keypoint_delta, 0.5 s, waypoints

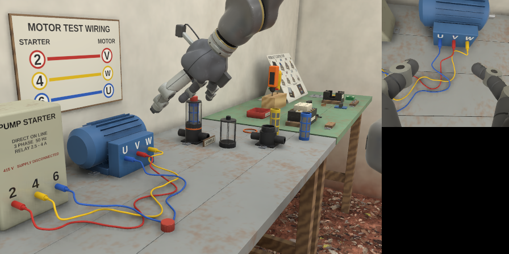R -42 149 839, -57 71 41, 54 -6 84, 84, tips 0 -55 176, 30 125 157, 0 53 178, -30 125 157. Base. Camera 372, 0 25 97, 100 -1 0

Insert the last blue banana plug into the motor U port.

R507489496496499496500500504t500500500i500500500m500500500r500499501 B500500500
